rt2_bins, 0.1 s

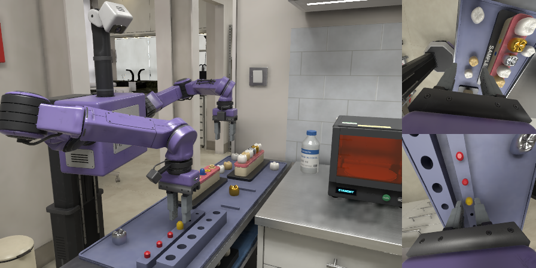R 439 -308 62, 0 0 -100, -98 18 0, 28. L 427 290 138, 0 0 -100, 98 -18 0, 55. Base. Camera 716 -1052 445, -28 94 -21, 96 28 -1

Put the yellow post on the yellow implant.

0 128 128 124 128 128 128 180 128 128 128 128 128 128 106 128 128 128
